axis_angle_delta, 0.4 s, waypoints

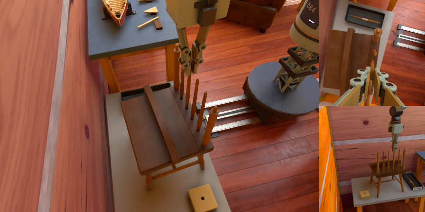R 854 317 974, 1 0 -100, -99 -11 -1, 9. Base. Camera 1014 728 1398, -7 -57 -82, -97 22 -6

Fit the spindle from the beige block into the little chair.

position: 0.0 0.0 -1.1; rotation: -0.01 0.05 1.00 13.1; gripper: 0.0
base: 0.0 0.0 0.0
